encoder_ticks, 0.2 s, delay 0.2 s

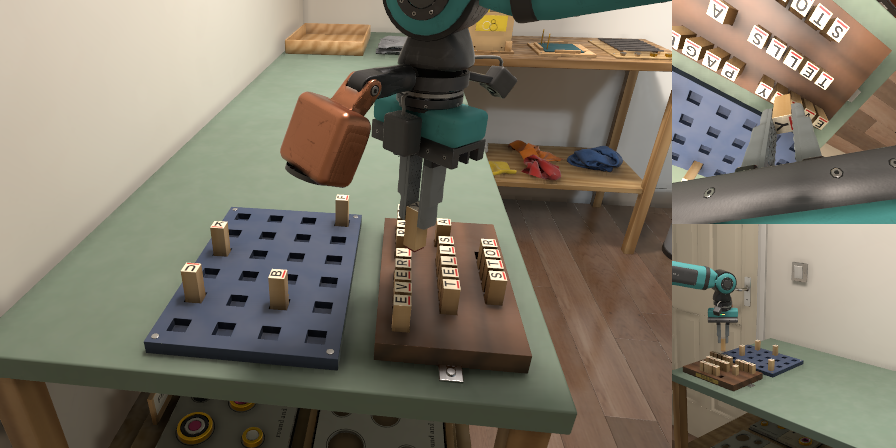R joints -27 8 95 0 77 -68, 662 303 110, 0 1 -100, -100 -7 0, 17. Camera 299 655 371, 72 -49 -49, -56 -83 1
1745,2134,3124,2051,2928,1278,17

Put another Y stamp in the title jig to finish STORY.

1848,2092,3178,2046,2918,713,0
